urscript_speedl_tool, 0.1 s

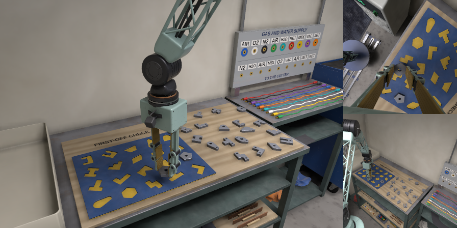R -18 539 686, 2 100 1, -80 1 60, 44. Base. Camera 1485, 0 45 89, 100 0 0

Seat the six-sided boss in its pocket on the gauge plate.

speedl(in_tool([0.226, 0.128, 0.007, -0.01, 0.06, -0.15]), a=5)
rq_move(203)
set_base([0.000, 0.000, 0.00])
